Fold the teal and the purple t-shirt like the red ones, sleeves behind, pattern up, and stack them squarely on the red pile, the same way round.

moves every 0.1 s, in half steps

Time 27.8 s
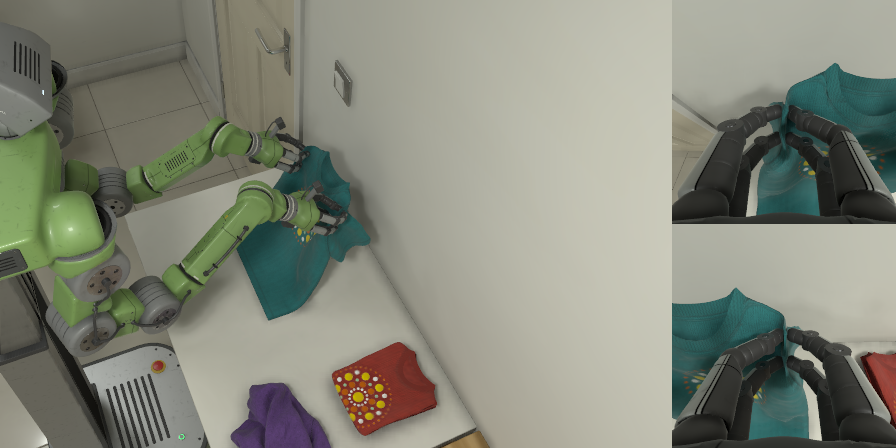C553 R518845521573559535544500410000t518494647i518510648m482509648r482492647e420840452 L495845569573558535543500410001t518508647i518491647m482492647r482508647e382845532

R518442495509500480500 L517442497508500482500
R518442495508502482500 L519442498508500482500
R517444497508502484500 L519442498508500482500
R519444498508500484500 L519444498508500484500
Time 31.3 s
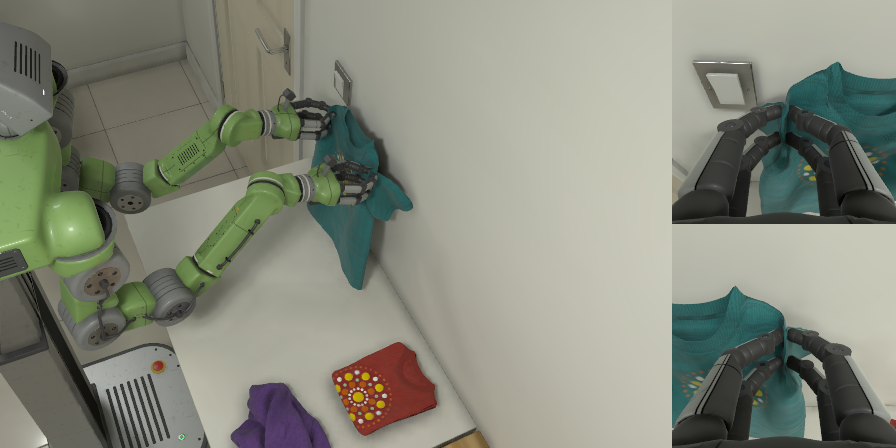C553 R534811521587526542544500410000t518494647i518510648m482509648r482492647e428837456 L511812569587526541543500410001t518508647i518491647m482492647r482508647e394840532

R507498503 L507498503 B494499501
R509498504 L511496505 B492499501
R511498505 L512496508 B491499501
R515498507 L514496509 B489499501
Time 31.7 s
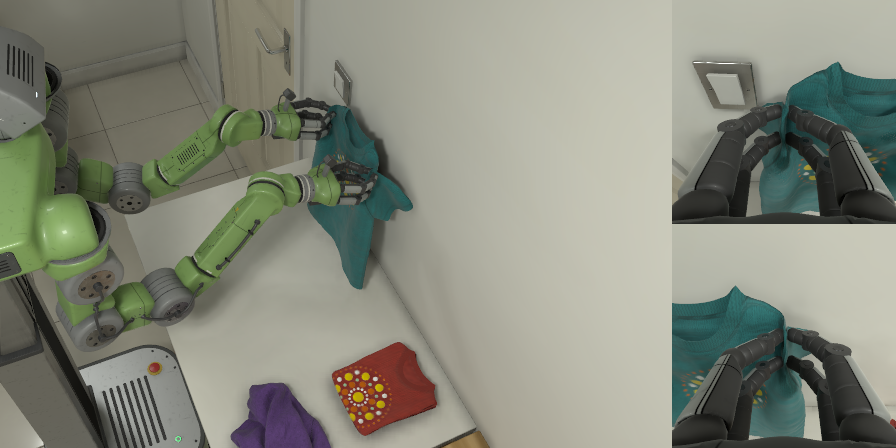C553 R534811521587526542544500410000t518494647i518510648m482509648r482492647e427837455 L511812569587526542543500410001t518508647i518491647m482492647r482508647e394840531

R520498509500502500500 L519498511 B488498501
R524498511 L524498511 B487497501
R524498511 L526498510 B486498502
R526500510 L526498510 B484498502
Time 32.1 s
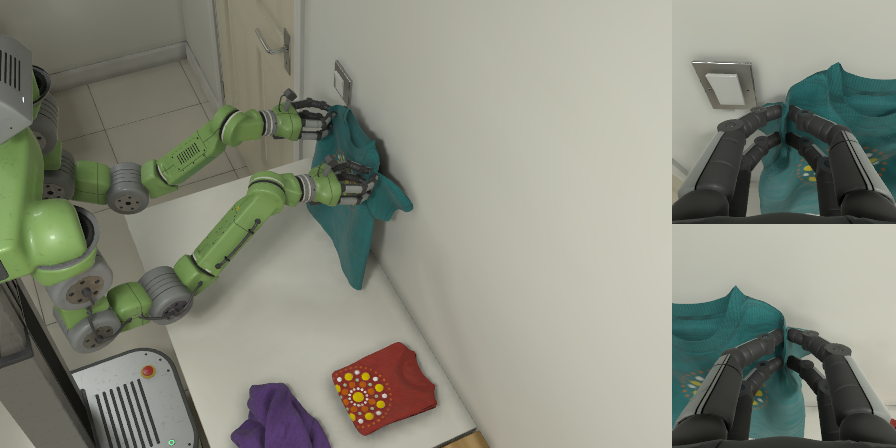C553 R534812521587526542543500410000t518494647i518510648m482509648r482492647e426835455 L511812569587527542544500410001t518508647i518491647m482492647r482508647e393838530

R524498511 L525498514501502498500 B484498502
R523494513 L524498515 B484497502
R525496514501502498500 L526498514 B484497502
R527500513 L527498513 B483497501
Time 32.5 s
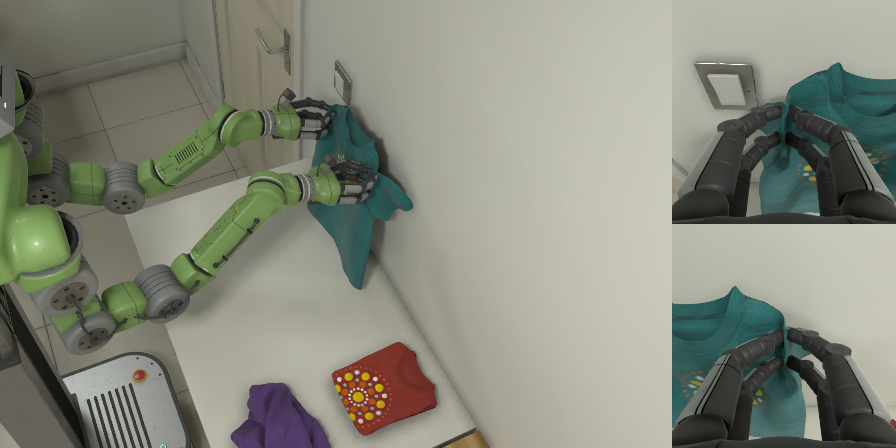C553 R534811521587526542543500410000t518494647i518510648m482509648r482492647e425833455 L511812569587526542543500410001t518508647i518491647m482492647r482508647e392835528

R526500510 L525498512 B484498501
R524498509 L524498511 B485498502
R519496511 L521498512500502500500 B486498502
R519498511 L521498512 B487498501
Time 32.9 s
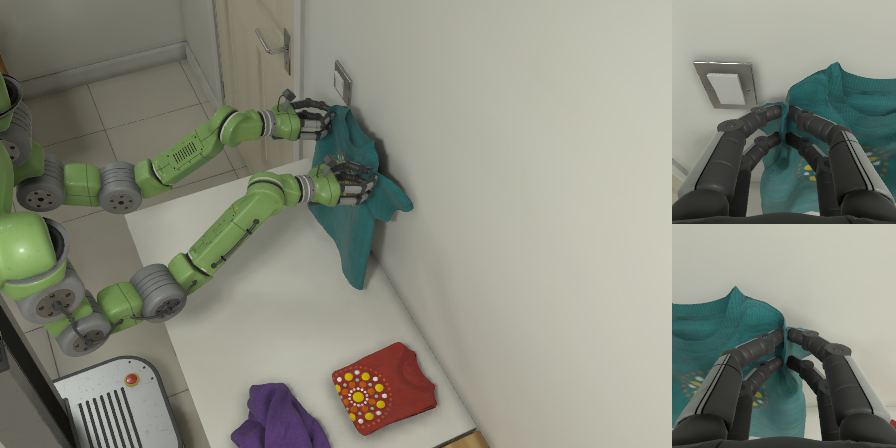C553 R534812521587526542544500410000t518494647i518510648m482509648r482492647e424830454 L511812569587526542543500410001t518508647i518491647m482492647r482508647e390833526

R516498509 L517498510 B489498501
R515498507500502500500 L515498507 B491499501
R511500505 L513498506 B492499501
R509500504 L509498504 B494499501
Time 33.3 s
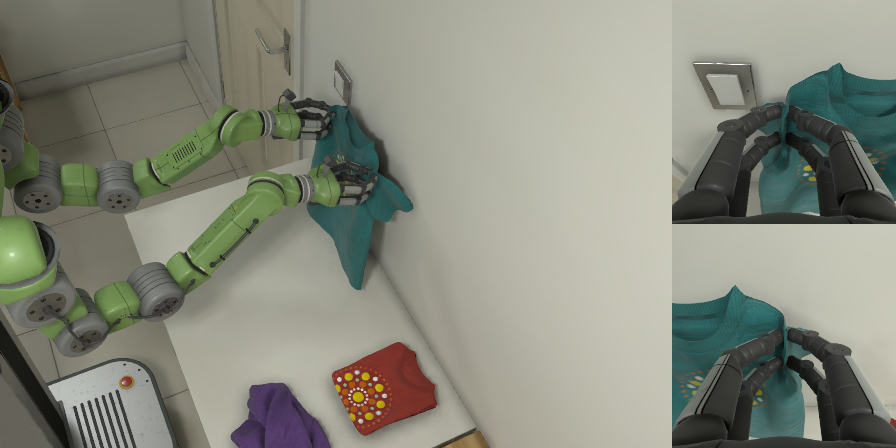C553 R534812521587526541543500410000t518494647i518510648m482509648r482492647e423829453 L511812569587526542543500410001t518508647i518491647m482492647r482508647e390831525

R503496503 L503500503 B496499501
R500496500 L500498500
hold
hold
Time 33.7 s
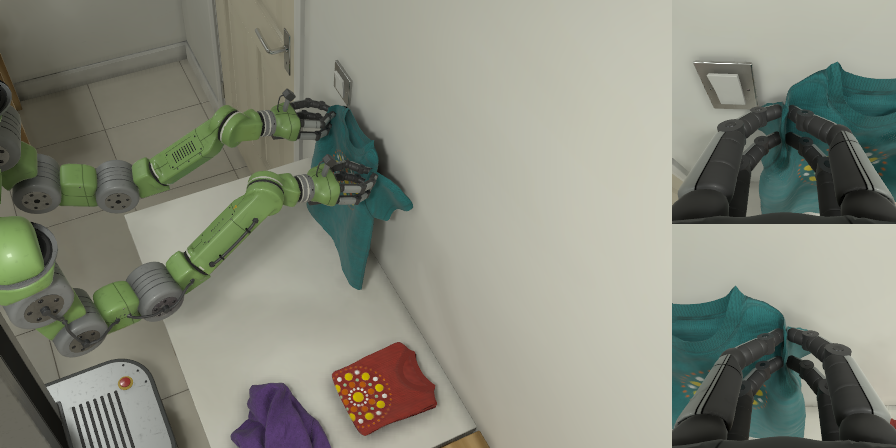C553 R534811521587526542543500410000t518494647i518510648m482509648r482492647e423828453 L511812569587526542543500410001t518508647i518491647m482492647r482508647e389831525

hold
hold
hold
hold
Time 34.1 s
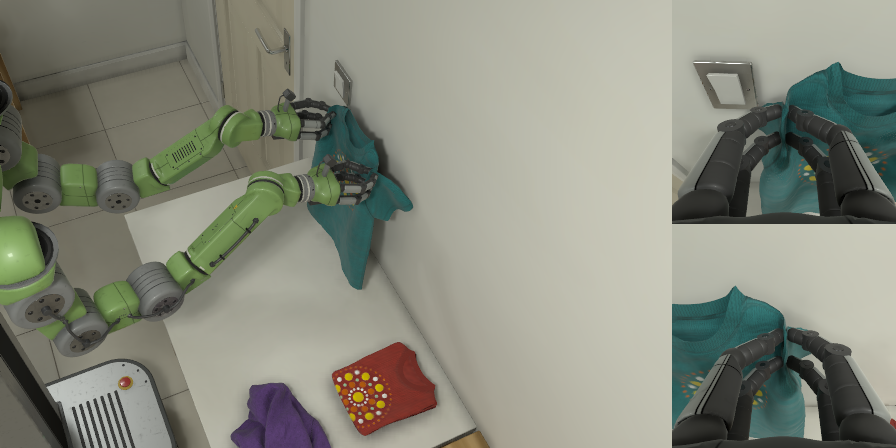C553 R534811521587526542543500410000t518494647i518510648m482509648r482492647e423828453 L511812569587526542543500410001t518508647i518491647m482492647r482508647e389831525

hold
hold
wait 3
R496500498 L496500498
R493502497 L493502497
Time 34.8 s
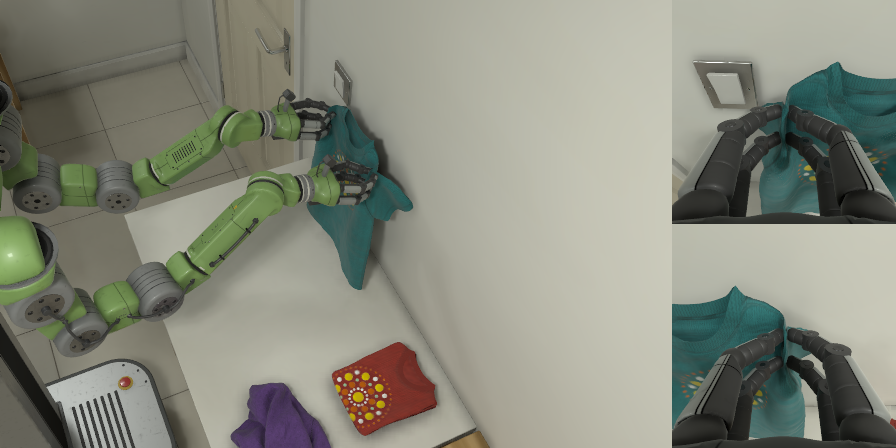C553 R534812521587526542543500410000t518494647i518510648m482509648r482492647e422828453 L511812569587526542543500410001t518508647i518491647m482492647r482508647e389831525

R489508495 L489506495
R486512491 L487510494
R484516491 L484516492
R481520489 L479522488
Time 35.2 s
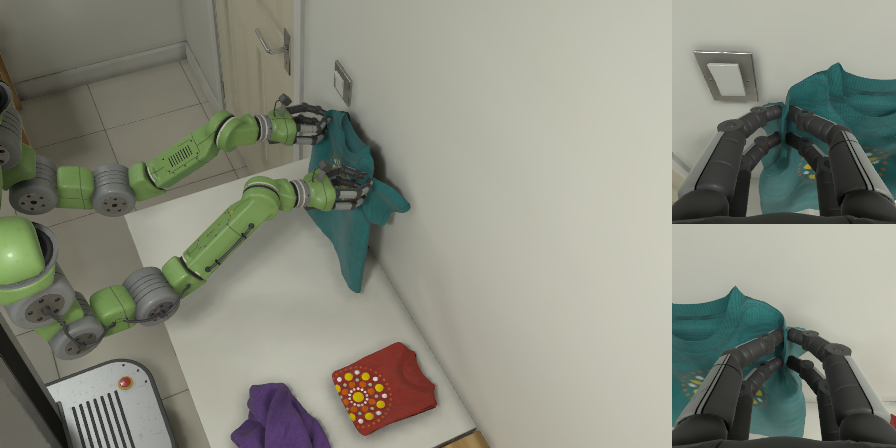C553 R531815519587526542543500410000t518494647i518510648m482509648r482492647e420831452 L508815568587526542543500410001t518508647i518491647m482492647r482508647e387833524

R475524486 L474524486
R470530484 L470528484
R468532483 L467530485501500498500
R466534482 L466532484
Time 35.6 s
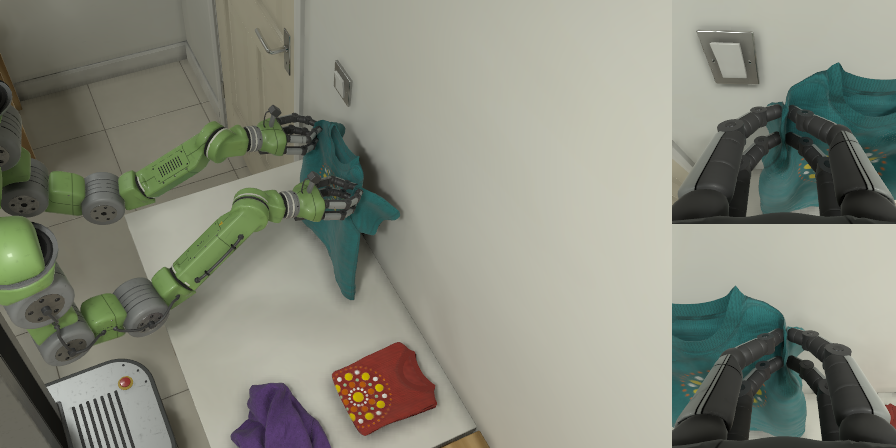C553 R525822516587526542543500410000t518494647i518510648m482509648r482492647e415836448 L502822565587526542543500410001t518508647i518491647m482492647r482508647e380838522

R465534481501500498500 L464534483501500498500
R464534483 L465532481
R464534483501500498500 L465532481501500498500
R464532483502500496500 L464532483502500496500
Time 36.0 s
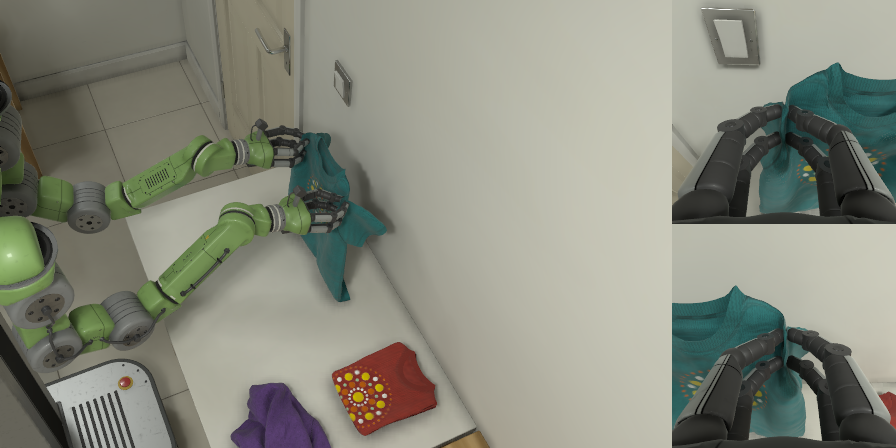C553 R518829513587524542543500410000t518494647i518510648m482509648r482492647e407841443 L495829561588524542543500410001t518508647i518491647m482492647r482508647e372844519

R463532481 L464532483
R463532481502500496500 L464532483502500496500
R464530483 L462532482
R464532483 L462534482501500498500
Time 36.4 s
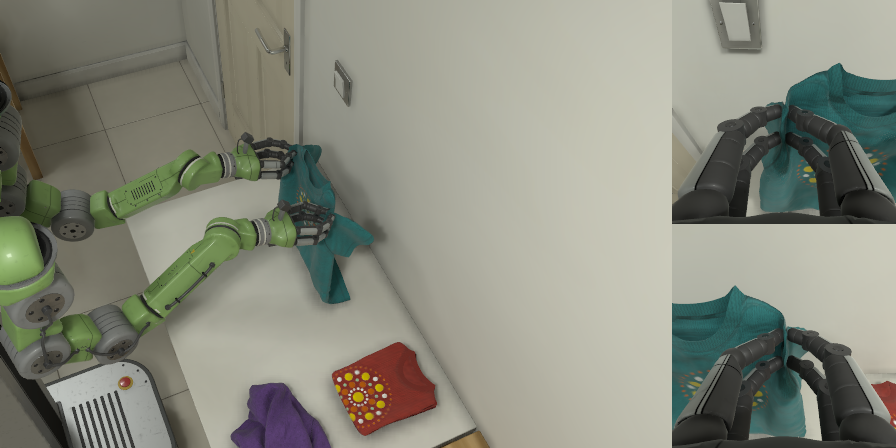C553 R510836509588522542543500410000t518494647i518510648m482509648r482492647e399846437 L487836557588522542543500410001t518508647i518491647m482492647r482508647e362849517

R465532481501500498500 L464532483501500498500
R465532481502500496500 L464532483
R464532483 L464532483501500498500
R464532483 L464534483
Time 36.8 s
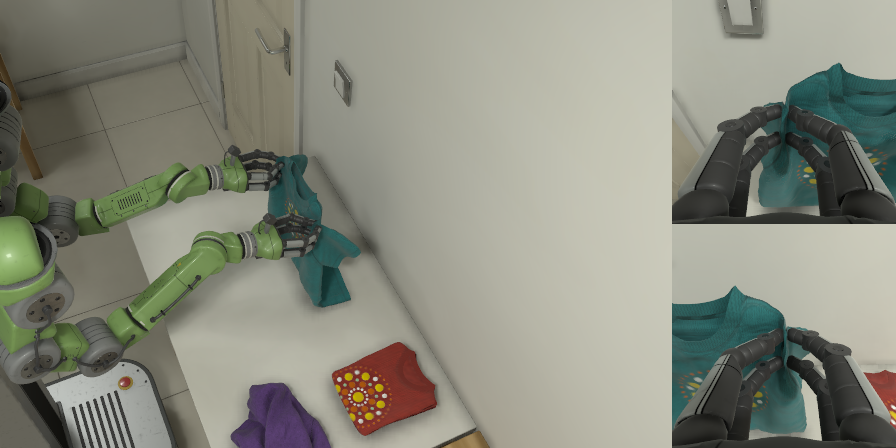C553 R503843506588521543544500410000t518494647i518510648m482509648r482492647e392849431 L480843554588521542543500410001t518508647i518491647m482492647r482508647e353852514

R464534483 L465534481
R465534481 L466534482
R466534482 L466534484
R466534484 L466534484
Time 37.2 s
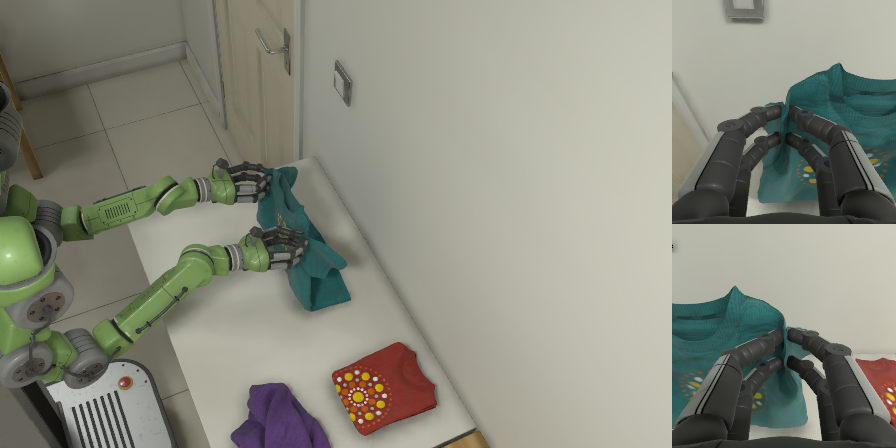C553 R496850502588521543544500410000t518494647i518510648m482509648r482492647e385851426 L473850550588521542543500410001t518508647i518491647m482492647r482508647e344854513

R466534484 L466534484
R466534484 L466534484
R466534482 L466534484
R466534482 L466536484
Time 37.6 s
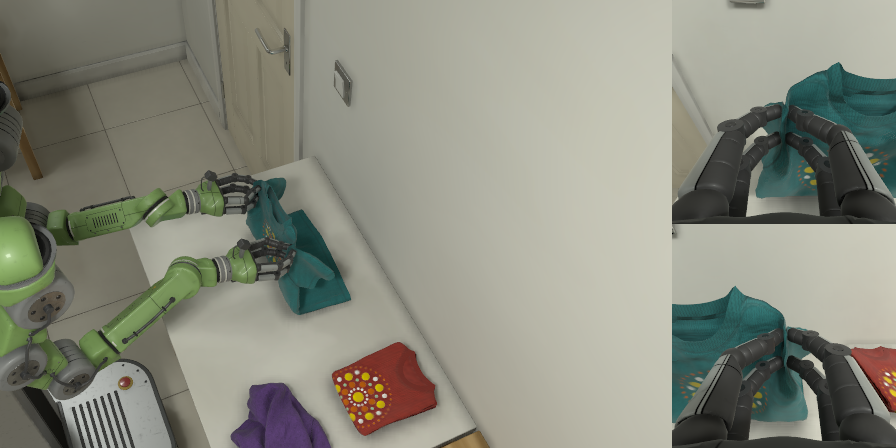C553 R489858499588521543544500410000t518494647i518510648m482509648r482492647e378853420 L466858547588521542543500410001t518508647i518491647m482492647r482508647e335855511

R466536484 L466534484
R466534484 L466534482
R466536482 L466534482
R466534482 L466534484
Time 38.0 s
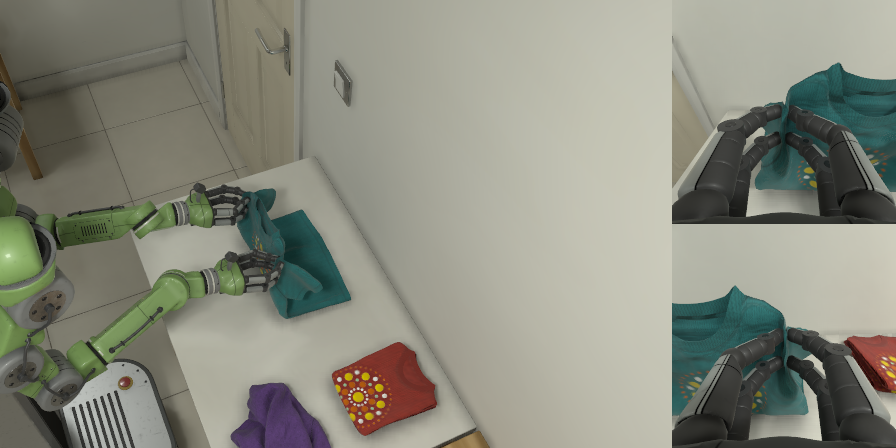C553 R482865495588521543544500410000t518494647i518510648m482509648r482492647e373854414 L459865544588521542543500410001t518508647i518491647m482492647r482508647e327856511

R466534484 L466534484
R466534484 L464534483
R466534482 L466534484
R466534482 L466534484
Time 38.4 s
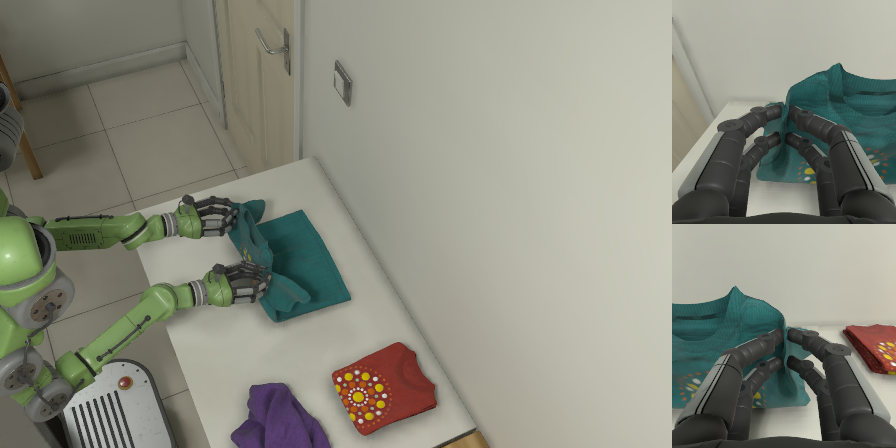C553 R475873492588521543544500410000t518494647i518510648m482509648r482492647e369854409 L451873540588521542543500410001t518508647i518491647m482492647r482508647e320856511

R466534482 L466534484
R464534483 L466534484
R464532483 L466534482
R466534484499500502500 L464534483
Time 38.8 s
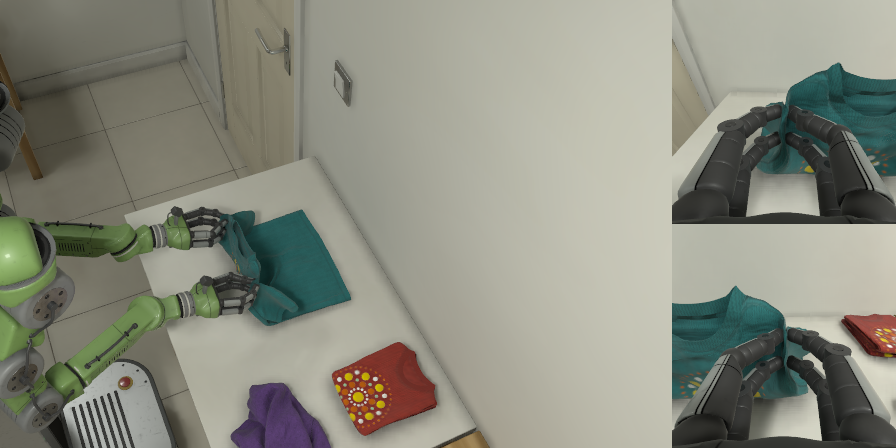C553 R467880489588521543544500410000t518494647i518510648m482509648r482492647e365854403 L444880537588521542543500410001t518508647i518491647m482492647r482508647e313856512

R466534482 L464532483499500502500
R466532482499502502500 L466532484
R467530485499500502500 L467532485499500502500
R469530486499500502500 L469530486499500502500
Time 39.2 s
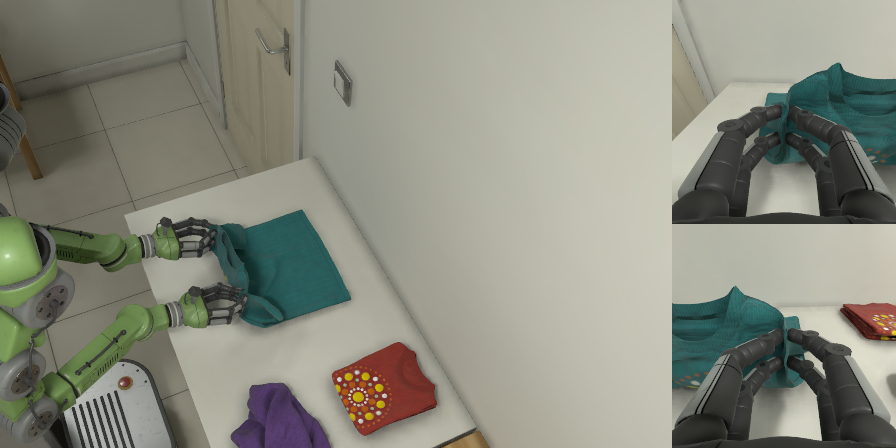C553 R460887485588523542544500410000t518494647i518510648m482509648r482492647e364854397 L437887533588522542543500410001t518508647i518491647m482492647r482508647e308855515

R474528486499500502500 L473528487
R477524487 L477522487499500502500
R480518491499500502500 L480518491
R484514492 L485512493
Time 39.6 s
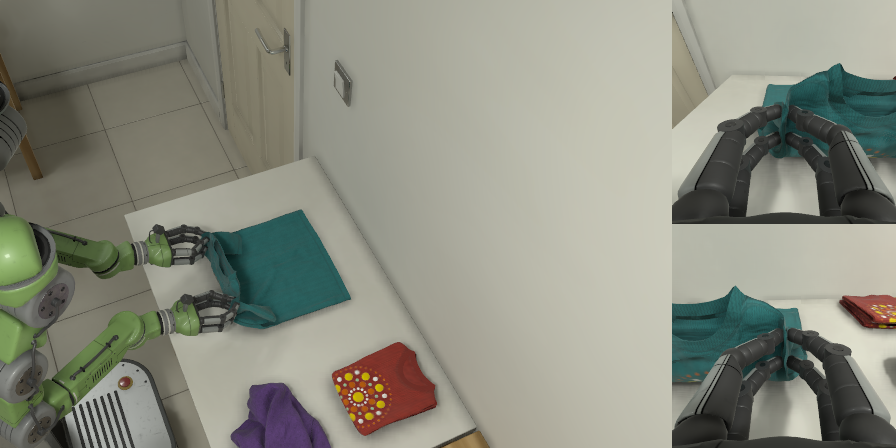C553 R455891483587524542543500410000t518494647i518510648m482509648r482492647e364853393 L432891531588523542543500410001t518508647i518491647m482492647r482508647e305854517

R491508496 L491510496499500502500
R495504497 L495506497
R498502499
hold
hold
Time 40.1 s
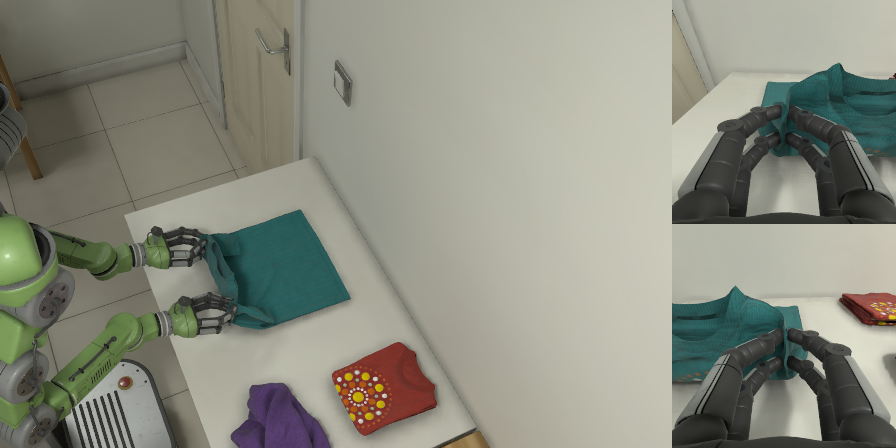C553 R454892482587524542543500410000t518494647i518510648m482509648r482492647e365853392 L431893531588524542543500410001t518508647i518491647m482492647r482508647e305854518

hold
L498500499
hold
R500500500
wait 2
R498504499501500498500 L496504498501498498500
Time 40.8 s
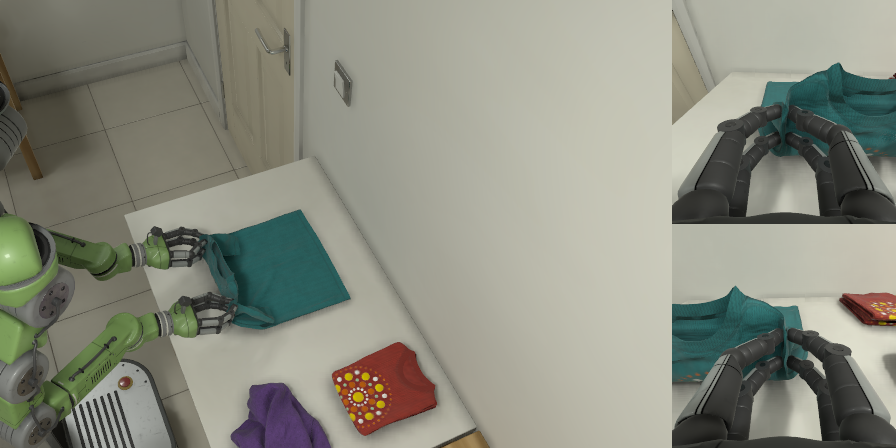C553 R455892482587524542543500410000t518494647i518510648m482509648r482492647e365853392 L431893531588524542543500410001t518508647i518491647m482492647r482508647e305854518

R493510497502500496500 L493508497503498495500
R487516494503500493500 L487516494504500491500
R484520492505500489500 L484520492505500489500
R482524492506500487500 L482522492506500487500
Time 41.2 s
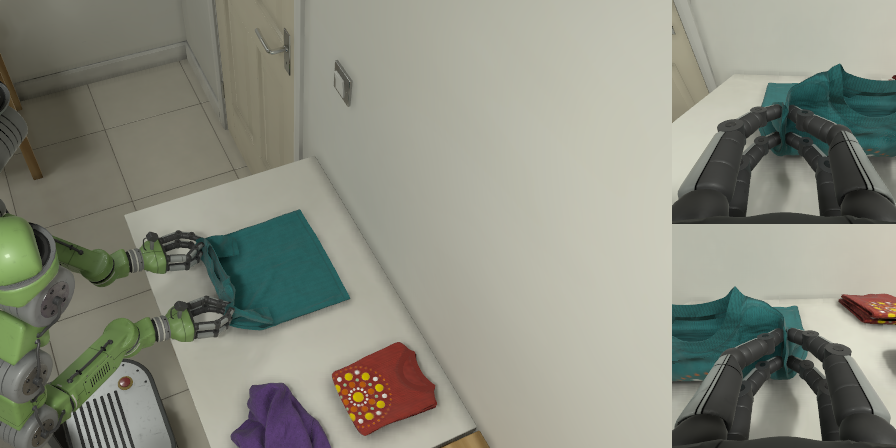C553 R452895481588519543544500410000t518494647i518510648m482509648r482492647e366853391 L429896529589518543544500410001t518508647i518491647m482492647r482508647e305854520

R480524491506500487500 L482524492506500487500
R482524492506500487500 L482524492506500487500
R482522492508500488500 L482522492505500489500
R485516493507500490500 L486516491504500491500
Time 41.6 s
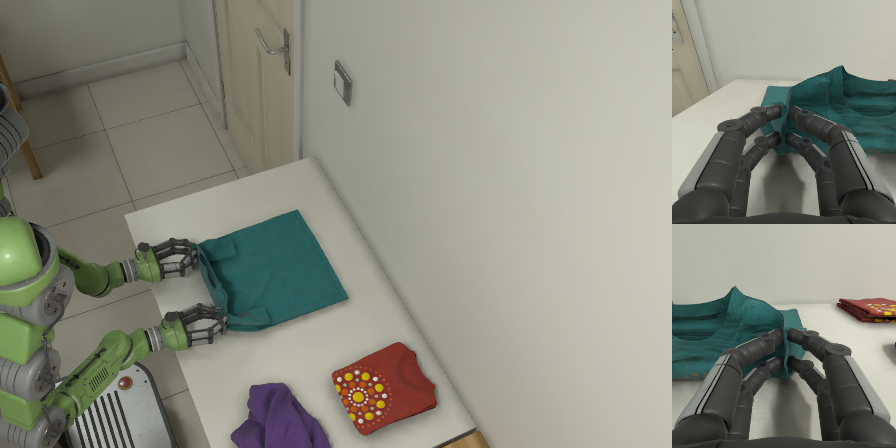C553 R448900480590508543544500410000t518494647i518510648m482509648r482492647e370855391 L425900528590508543543500410001t518508647i518491647m482492647r482508647e307855523

R491510496503500493500 L491512496503500493500
R496504498 L496506498
hold
L498500499
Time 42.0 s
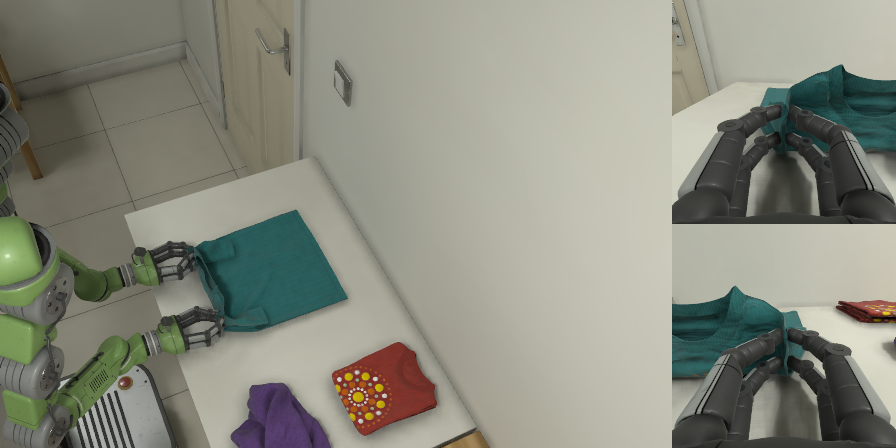C553 R447902479590505544544500410000t518494647i518510648m482509648r482492647e371855391 L424902527590505543543499410001t518508647i518491647m482492647r482508647e308856524

hold
Rt500531479i500457469m500458469r500542469 Li500541471m500541470r500459470
Rt500519488i500469481m500471481r500529481 Lt500482489i500528482m500528481r500472481
Rt500494497i500498495m500500495r500500495 Lt500506498i500500496m500500496r500500496
Rt500476499i500520499m500522499r500477499 Lt500523500i500478500m500478499r500522499
Rt500473500i500526500m500526500r500473500 Lt500525501i500473501m500474501r500527501
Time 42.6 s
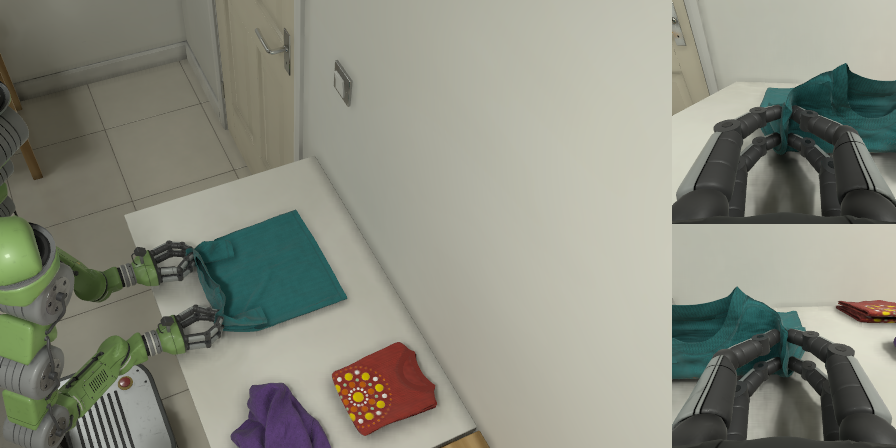C553 R447901479590505544544500410010t518486646i518512645m482512645r482489645e371855391 L424902527590505543543499410011t518516645i518489645m482488645r482512645e308856524

Rt500478500m500524501r500475501 Lt500519501i500476502m500475501r500525501
Rt500492500i500510500m500510500r500489500 Lt500507500i500490500m500489500r500511500
Rt500499500m500502500r500498500 Lt500501500m500498500r500502500
Rt500502500
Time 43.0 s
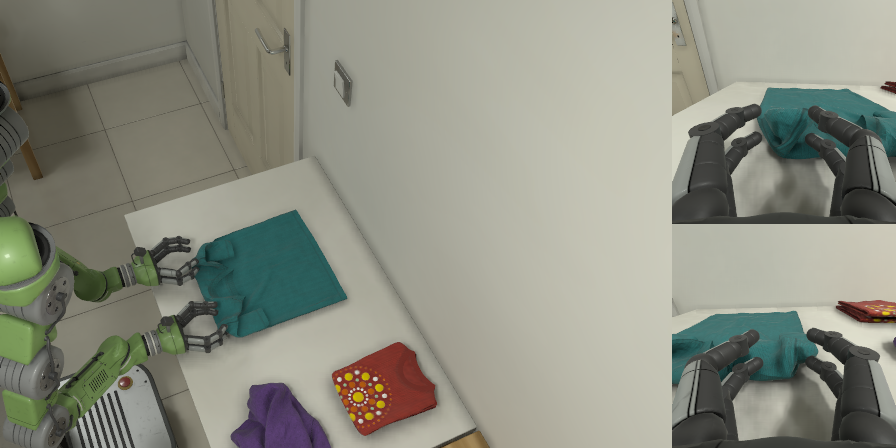C553 R447901479590505544544500410052t518466646i518533646m482534646r482466646e371855391 L424902527590505543543499410051t518534647i518467646m482466646r482534646e308856524

Rt500501500 Lt500499500
hold
R496500498499500502500 L498500499
R495500497 L495500497501500503500
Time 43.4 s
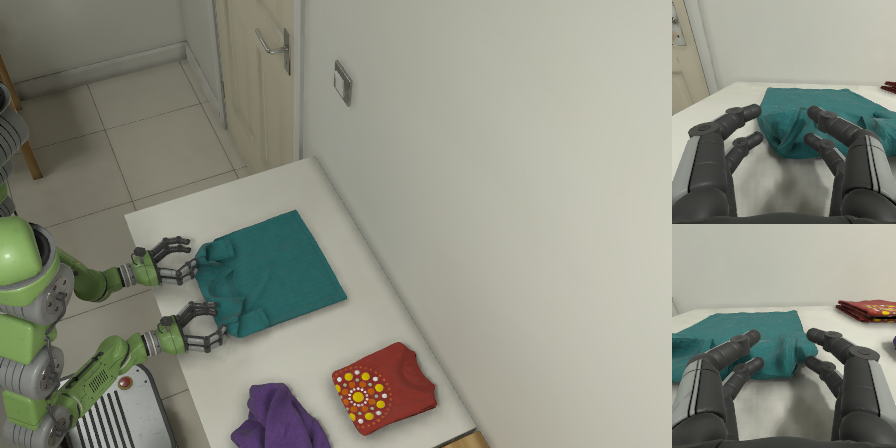C553 R447901479590506544544500410051t518467646i518533646m482533646r482467646e371855391 L424902527590505543543500410051t518533647i518467646m482467647r482533646e308856524

R489500495497500505500 L489500495499500506500
R485500493497500507500 L485498493497500507500
R485500493496500509500 L485498493494500508500
R486498491495500511500 L485498493494500513500
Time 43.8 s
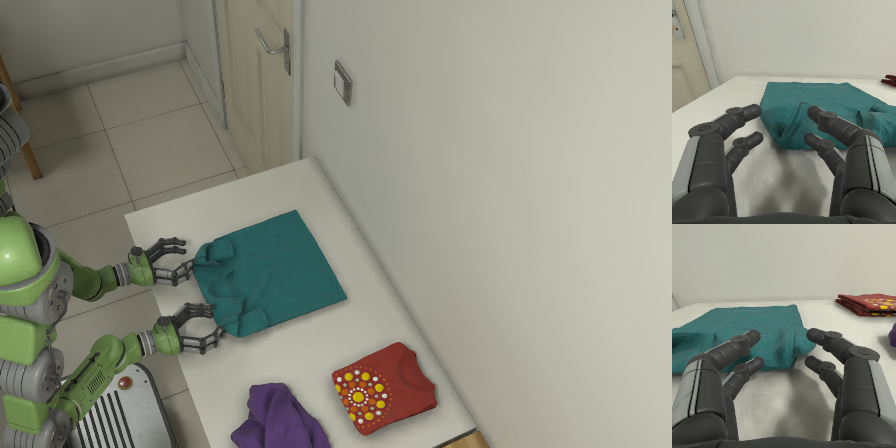C553 R444902478589512543544500410051t518467646i518533646m482533646r482467646e373854388 L421902526589512543543500410051t518533647i518467646m482467647r482533646e306854527

R484498492493500515500 L485498493493500515500
R484500491492500518500 L484500492492500516500
R486500491489500519500 L483500494491500520500
R486500491489500519500 L484500497488500521500
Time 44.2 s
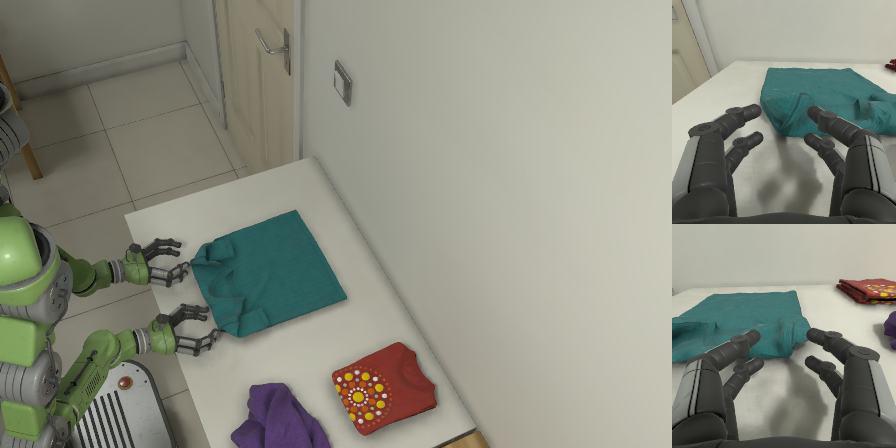C553 R441902476587526542543500410051t518467646i518533646m482533646r482467646e374851383 L417902524587526542543500410051t518533647i518467646m482467647r482533646e303852531

R487502490490500522500 L484502497488500521500
R487504490489500524500 L484502497489500524500
R485502489489502524500 L483502494489500524500
R484500488489500524500 L481502493489500524500
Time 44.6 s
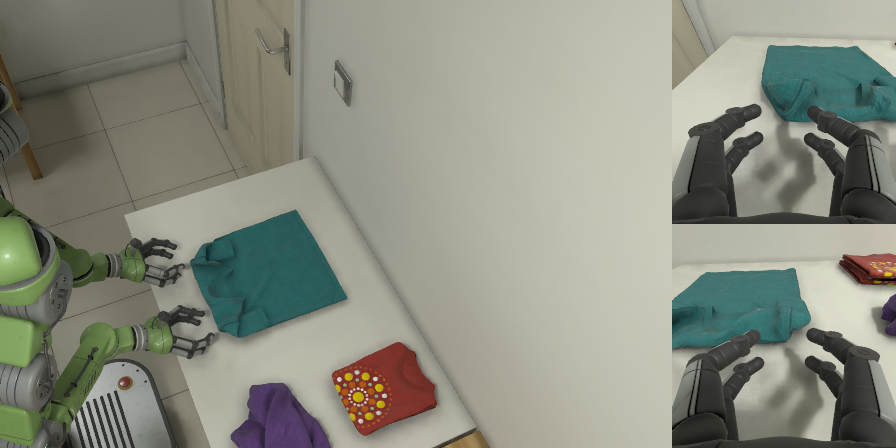C553 R438903473581543539543500410051t518467646i518533646m482533646r482467646e373848379 L413903523581543539543500410051t518533647i518467646m482467647r482533646e300849532

R482500487488500525500 L477502494489500524500
R479502484488500525500 L475500493488500525500
R475502482489500524500 L471500491486500525500
R473502481489500524500 L469500490487500523500
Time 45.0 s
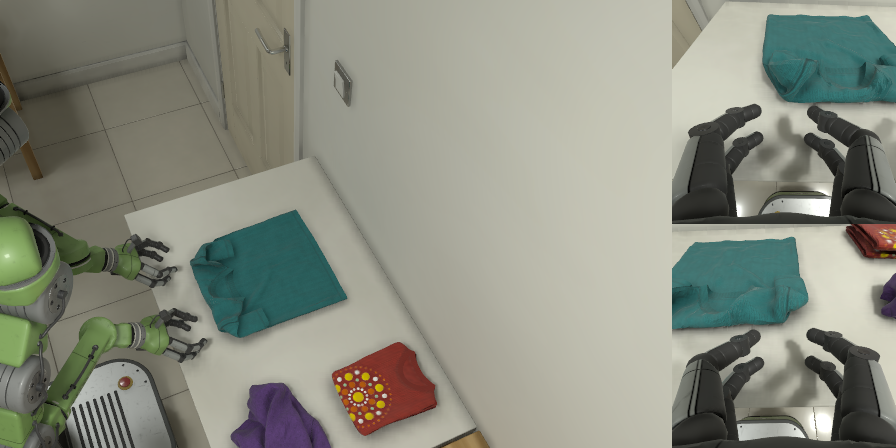C553 R433904470572560535543500410051t518467646i518533646m482533646r482467646e370845377 L407904522572560534543500410051t518533647i518467646m482467647r482533646e296846533

R473500481489500524500 L468502492489500524500
R473500481487500523500 L468502492489500524500
R473500481487500523500 L469500490489500524500
R475498482488500525500 L468500492489500524500
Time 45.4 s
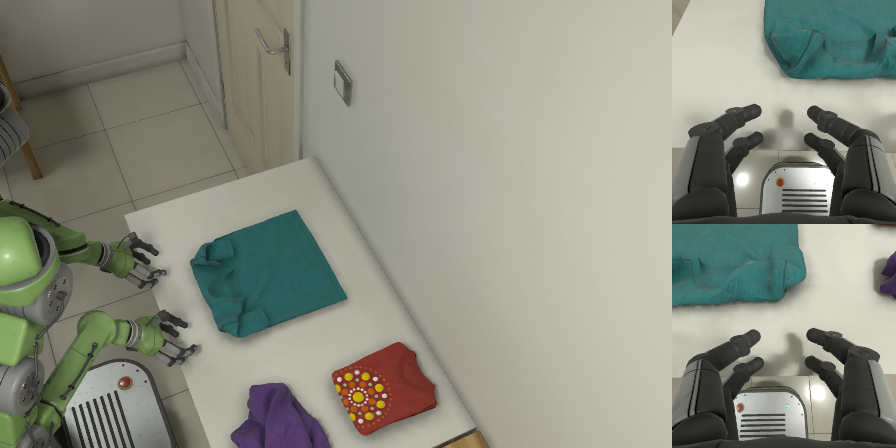C553 R426904465561574529543500410051t518467646i518533646m482533646r482467646e368842375 L400904519561574529543500410051t518533647i518467646m482467647r482533646e294844532

R476496480488500525500e471500506 L472494494486500525500
R479488479488500525500e467504509 L470488497488500525500
R481474478488500525500e465504515 L472474498488500525500
R483464479486500525500e465506523 L474464499488500525500e497504459
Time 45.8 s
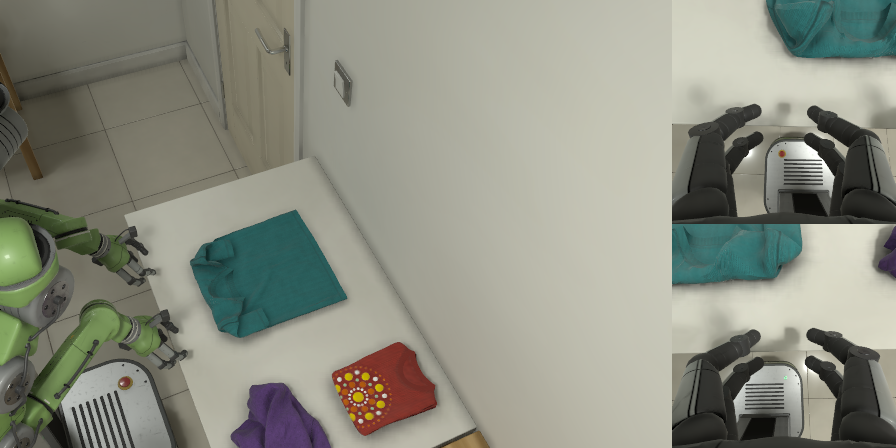C553 R421901461546586522543500410051t518467646i518533646m482533646r482467646e361842377 L394901519546586522543500410051t518533647i518467646m482467647r482533646e291842525

R489458486487500523500 L482458501489500524500e508510455
R498456490490500522500e477510545 L489456504491500520500e518512456
R504454495492500518500e485514551 L499454506492500518500e528512458
R508456497492500516500 L503456508492498516500
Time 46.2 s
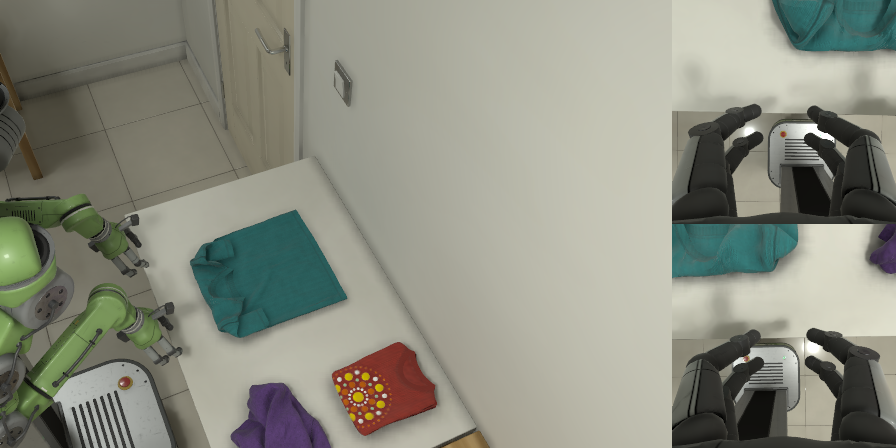C553 R420892459533593517544500410051t518467646i518533646m482533646r482467646e356844385 L391892519534593516543500410051t518533647i518467646m482467647r482533646e293844516

R511454501491500514500 L506454507493498515500
R513458501493500510500e515520549 L508458506494500513500
R512462503496502509500 L510462507496500509500
R512468503497502507500 L510468507497500507500
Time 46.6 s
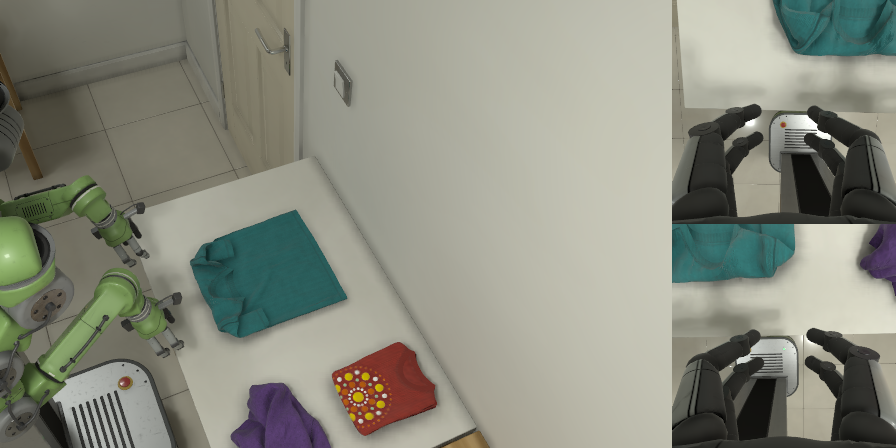C553 R422883459526596513543501410051t518467646i518533646m482533646r482467646e357847395 L393883520526596512543499410051t518533647i518467646m482467647r482533646e302846511

R509472504497500505500 L510472507497500505500
R509478504497500503500 L508478506
R507484503 L505484503501500503500
R504492502499500502500 L504492502501500503500
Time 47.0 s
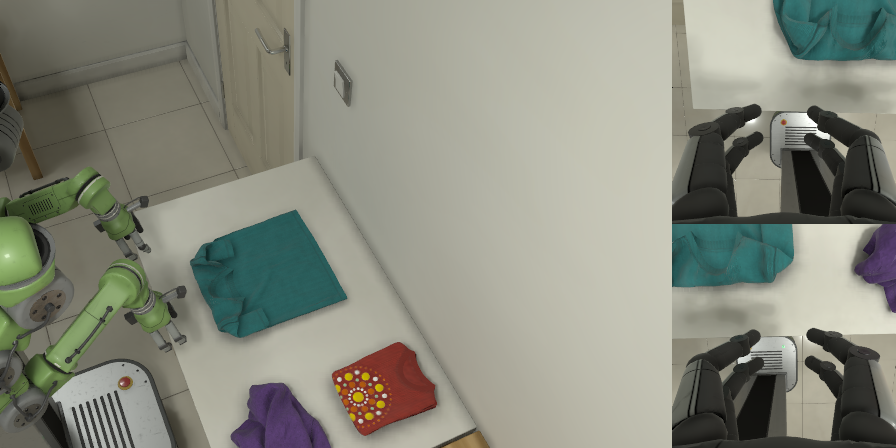C553 R424879460524596511543500410051t518467646i518533646m482533646r482467646e360847400 L394879521524596512543500410051t518533647i518467646m482467647r482533646e307846510

L502496501
hold
R500498500
hold
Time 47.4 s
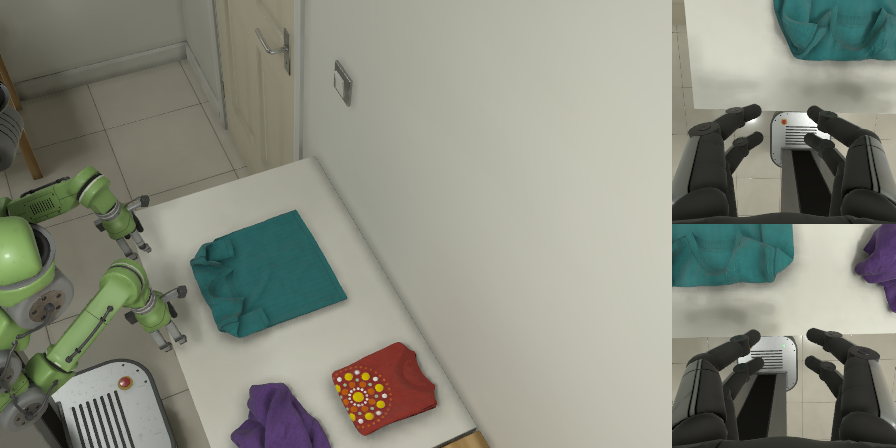C553 R424879460523597511543500410051t518467646i518533646m482533646r482467646e360847401 L394879521524596512543500410051t518533647i518467646m482467647r482533646e308846510

hold
hold
L502500501
L501502503
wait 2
